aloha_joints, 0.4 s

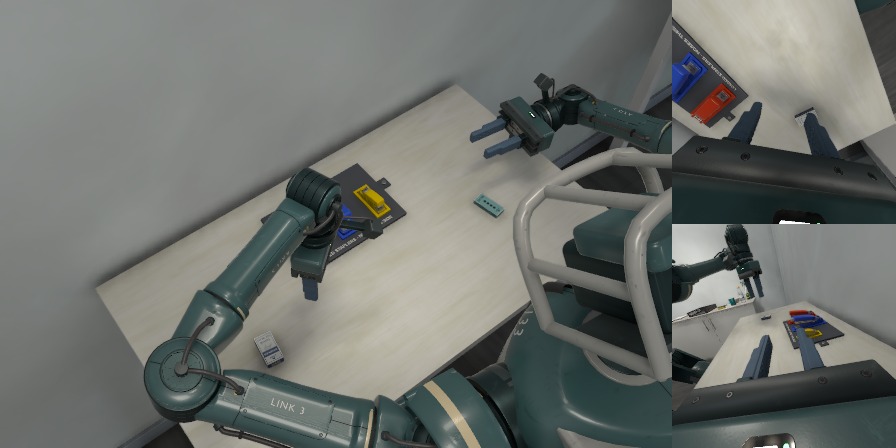R joints 69 52 -86 64 -2 77 -108, 528 -211 127, 1 100 0, 100 -1 1, 35. L joints 105 51 -95 113 -79 93 -71, 411 205 152, 0 1 -100, -73 68 1, 60. Torso joints 256. Base. Camera -129 454 1124, 51 -27 -81, -48 -88 -1
[1.831, 0.891, -1.656, 1.977, -1.379, 1.625, -1.237, 0.55, 1.205, 0.912, -1.505, 1.123, -0.042, 1.349, -1.883, 0.32, 0.256, 0.000, 0.000, 0.000]

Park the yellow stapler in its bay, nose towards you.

done
